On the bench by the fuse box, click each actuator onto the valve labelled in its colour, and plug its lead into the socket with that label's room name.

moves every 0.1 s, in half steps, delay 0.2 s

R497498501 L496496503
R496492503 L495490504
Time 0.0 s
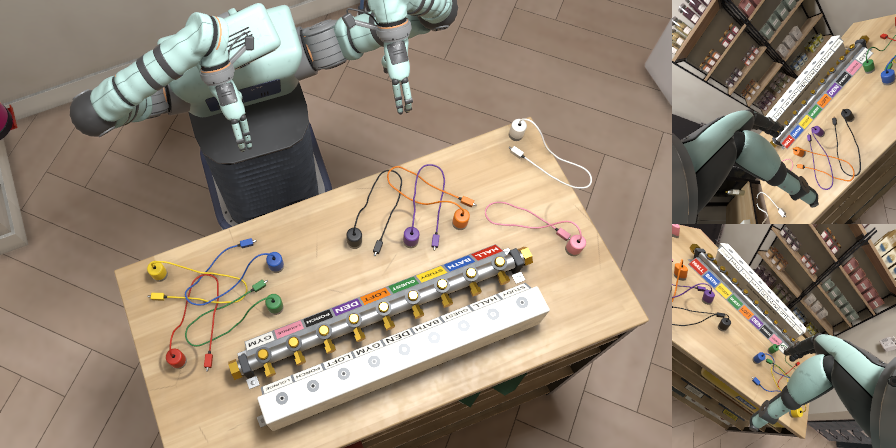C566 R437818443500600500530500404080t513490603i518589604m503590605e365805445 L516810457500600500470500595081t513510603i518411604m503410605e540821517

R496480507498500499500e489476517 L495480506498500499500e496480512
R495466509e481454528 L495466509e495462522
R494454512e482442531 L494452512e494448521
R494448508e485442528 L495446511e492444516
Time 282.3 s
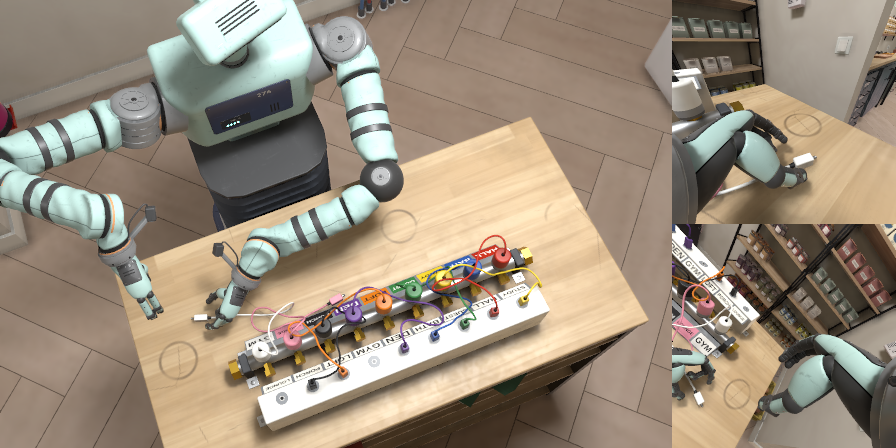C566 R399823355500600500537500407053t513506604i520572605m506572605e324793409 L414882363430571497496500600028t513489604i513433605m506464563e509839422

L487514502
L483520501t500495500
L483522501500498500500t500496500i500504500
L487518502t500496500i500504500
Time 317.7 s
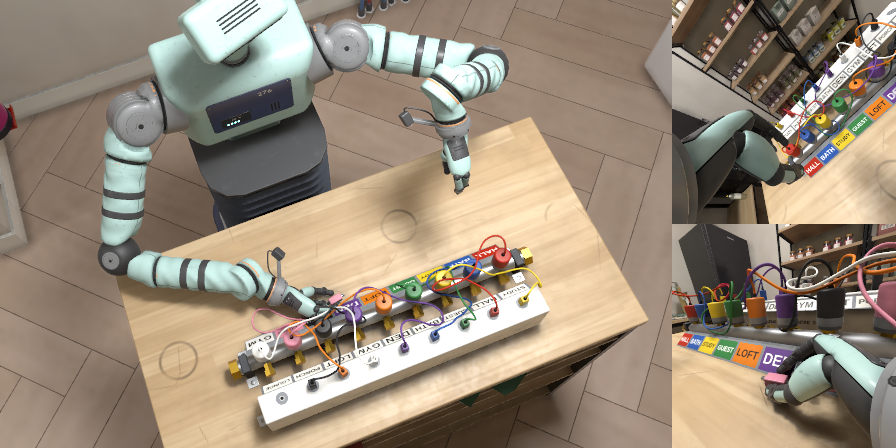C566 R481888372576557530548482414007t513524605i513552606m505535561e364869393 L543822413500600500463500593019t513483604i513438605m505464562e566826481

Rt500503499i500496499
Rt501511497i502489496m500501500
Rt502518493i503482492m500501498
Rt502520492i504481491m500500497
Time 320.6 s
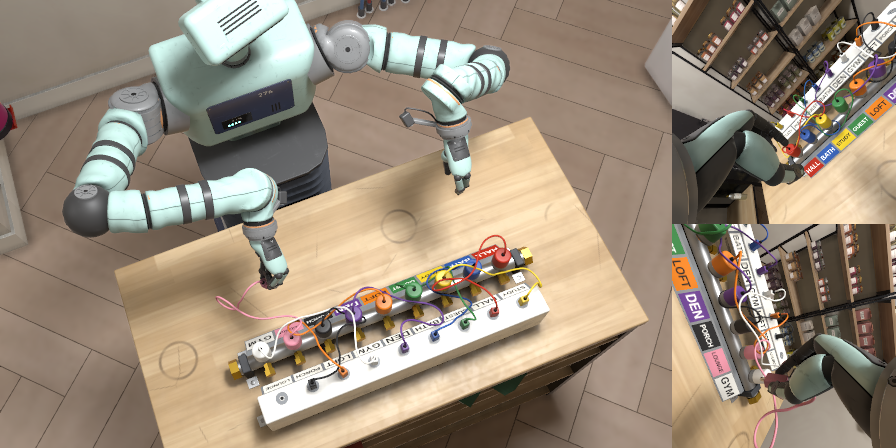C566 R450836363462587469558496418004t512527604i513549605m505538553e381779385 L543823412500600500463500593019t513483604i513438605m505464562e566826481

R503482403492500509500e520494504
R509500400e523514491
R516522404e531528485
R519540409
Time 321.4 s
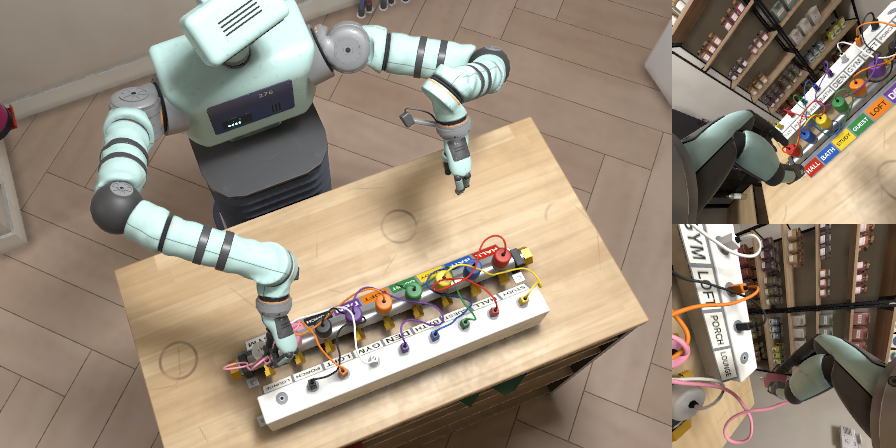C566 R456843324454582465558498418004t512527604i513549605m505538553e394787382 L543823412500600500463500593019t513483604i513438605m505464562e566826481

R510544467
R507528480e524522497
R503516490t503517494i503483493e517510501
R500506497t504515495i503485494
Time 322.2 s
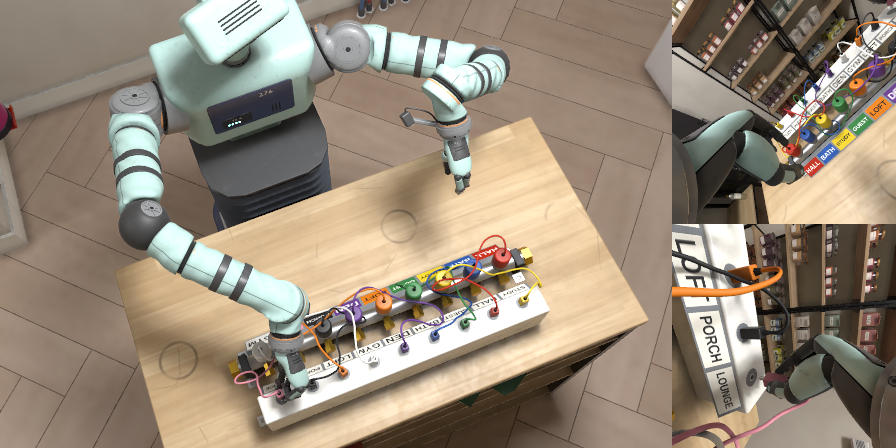C566 R459854315455582464558497419005t514525605i514549606m505538553e401796380 L543823412500600500463500593019t513483604i513438605m505464562e566826481

hold
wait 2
R496504502498500506500
R496510502495500509500
R496512502495500509500
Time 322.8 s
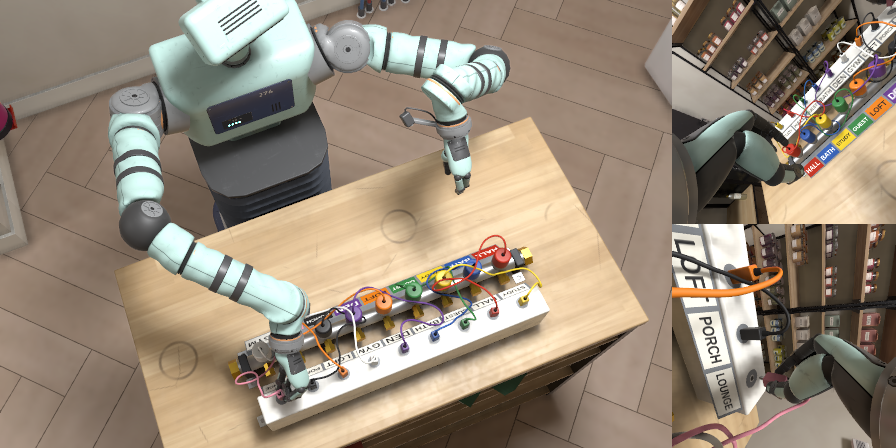C566 R459855315454581464558497419005t514526605i514549606m505538553e401796380 L543823412500600500463500593019t513483604i513438605m505464562e566826481

R496512502496500507500
R497510503
R496508502
hold
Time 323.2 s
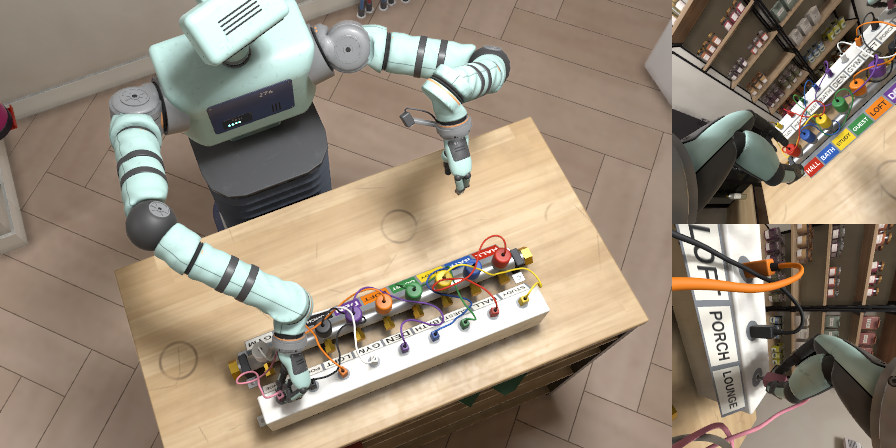C566 R459858315449577462559498419005t514526605i514549606m505538553e404797381 L543823412500600500463500593019t513483604i513438605m505464562e566826481

hold
Rt501512496i501489496
Rt501511497
Rt501513496i501488496
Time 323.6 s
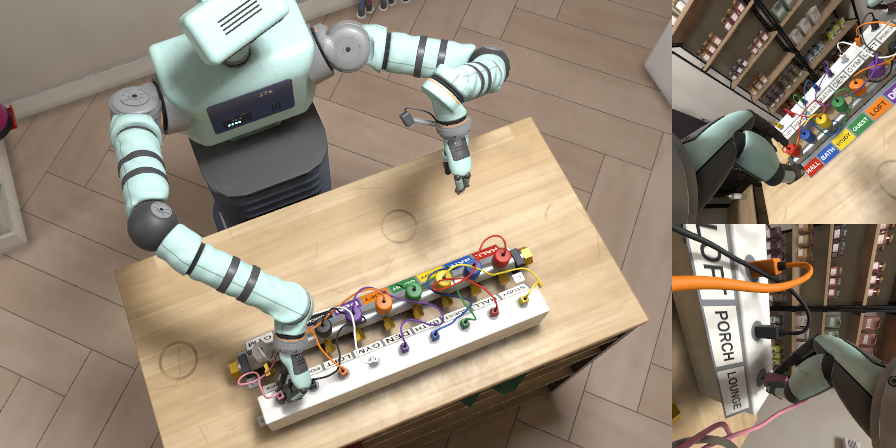C566 R459859315449577462559498419005t514526605i514549606m505538553e404798381 L543823412500600500463500593019t513483604i513438605m505464562e566826481

Rt501510497i501491497
R496498502501500498500
R494498500506500490500
R494498500514500480500
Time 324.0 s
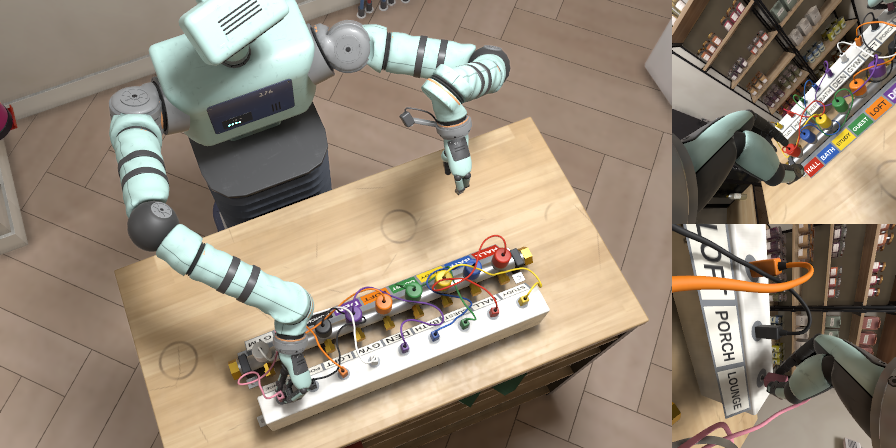C566 R459859315449577462559498419005t513526604i513549606m505538553e404798381 L543823412500600500463500593019t513483604i513438605m505464562e566826481

R493500499517500477500t502511497i502489496
R491504498514500478500t502513496i502487495
R494508500507500482500t502515495i503485494
R497510503499500492500t502517494i503484493
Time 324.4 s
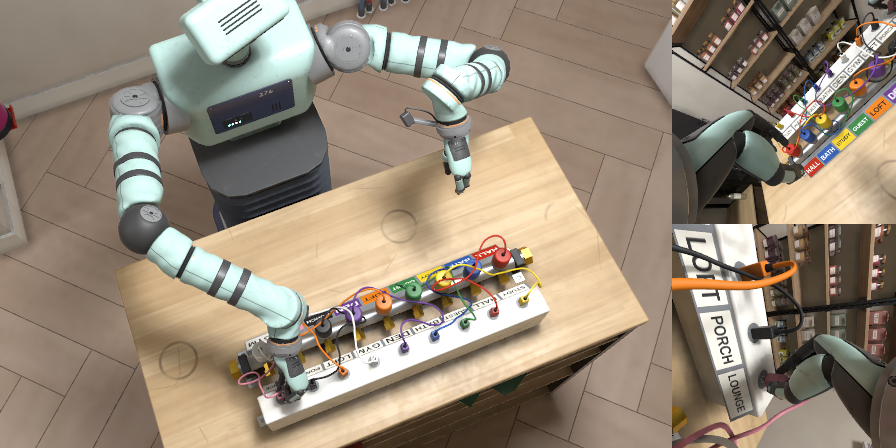C566 R459859315459585468558498419005t513526604i513549606m505538553e399799379 L543823412500600500463500593019t513483604i513438605m505464562e566826481

R497512503498500496500t503519493i503482492
R497514500497500497500t504520492i503480491
R494516500497500497500t505520493
R496518502
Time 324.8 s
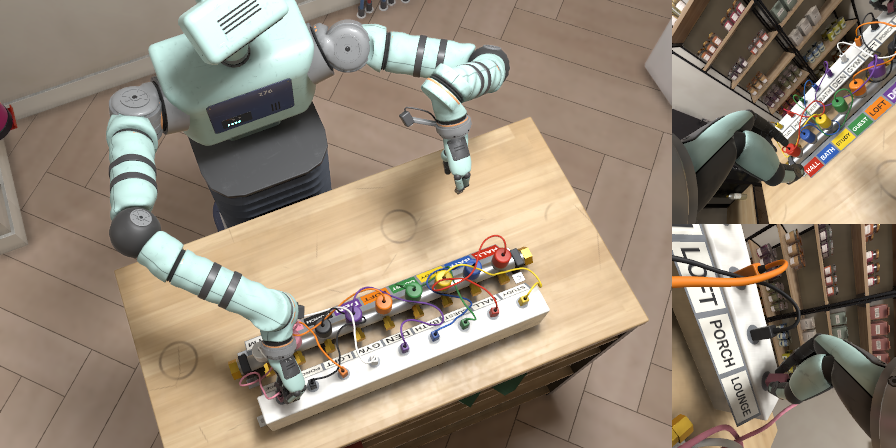C566 R459860315466589470558495419003t512527604i516549605m505538553e395800378 L543823413500600500463500593019t513483604i513438605m505464562e566826481

R497514500500500500500t508520493
R496514499
hold
Rt506520493
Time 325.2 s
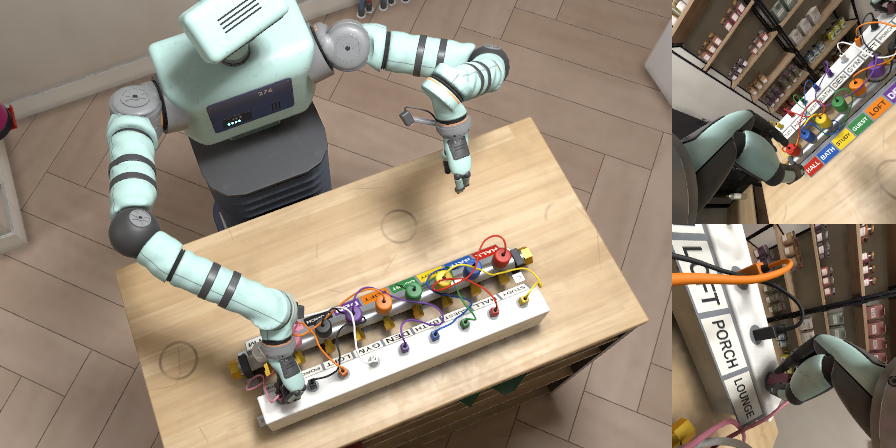C566 R459861315467589468558492419003t509527604i515548605m505538553e395800378 L543822413500600500463500593019t513483604i513438605m505464562e566826481

hold
R496512499
R496504499505500504500
R496496499510500506500
R496494499509500505500
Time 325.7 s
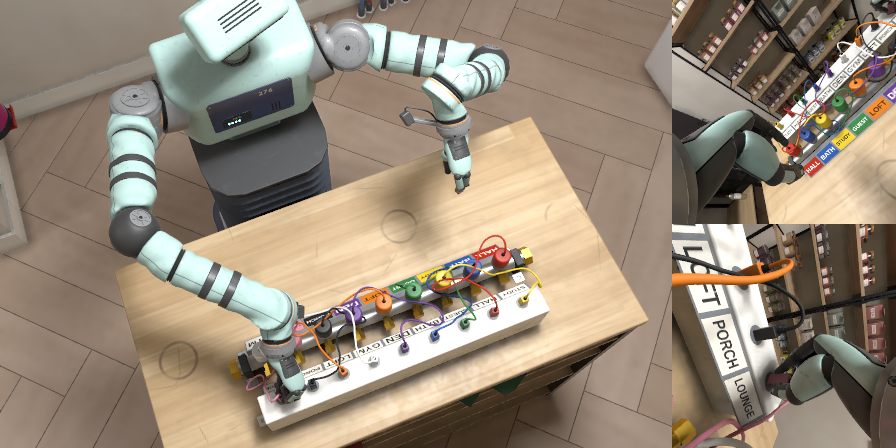C566 R459861315467589468558492419003t508527604i515548605m505538553e395801378 L543823413500600500463500593019t513483604i513438605m505464562e566826481

R496492499
hold
hold
hold
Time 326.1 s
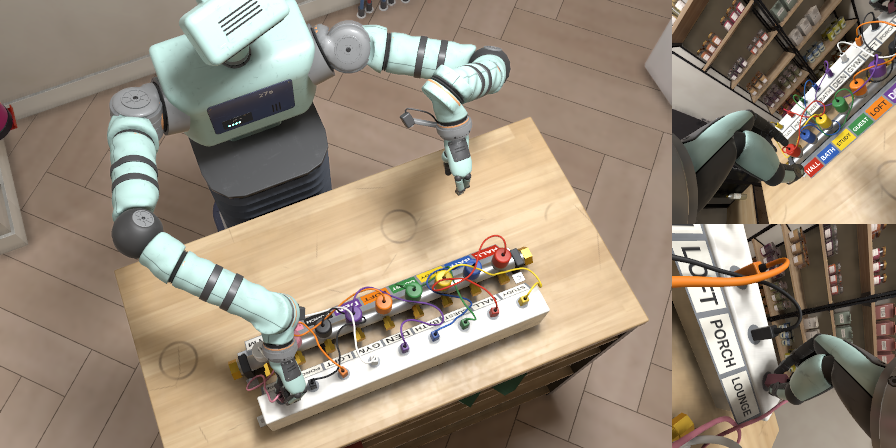C566 R459860315464589472558498419004t510526604i515547605m505538553e396800378 L543823412500600500463500593019t513483604i513438605m505464562e566826481

hold
R496498502t502511497i500491497
R496500502t499500500i500499500
Rt500499500i500501500
R496500502t500499500i500501500
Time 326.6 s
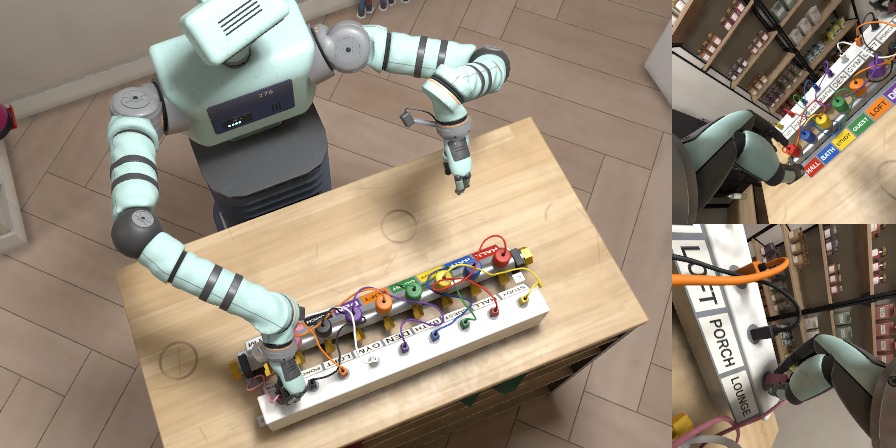C566 R459860315464589472558498419005t510525604i515548605m505538553e396800378 L543823412500600500463500593019t513483604i513438605m505464562e566826481

R499494504t501498500i500502500
R502484507t501498500i500502500
R508470509t502493500i500510500m500499503
R512458513i499511500m500499506
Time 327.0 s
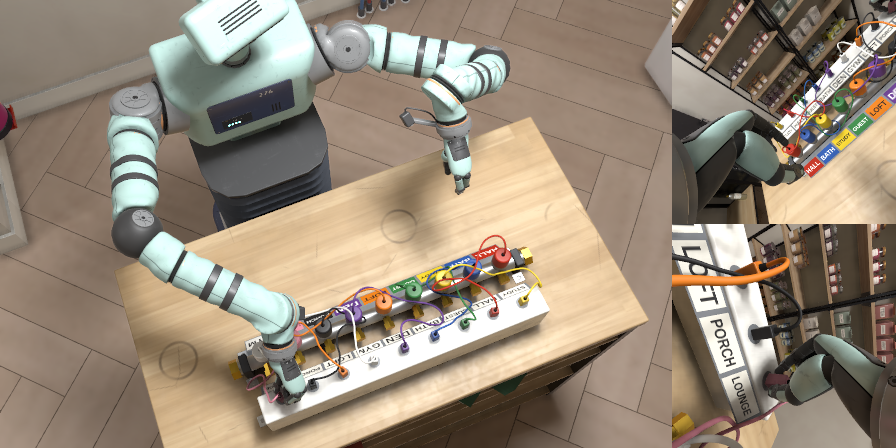C566 R459860315464589472558498419008t510523605i515550605m505538553e396799378 L543823412500600500463500593019t513483604i513438605m505464562e566826481

R516450516t502495500i498509500m500499506
R517448517m500500505
R514458514t501500500m500500504
R509470511
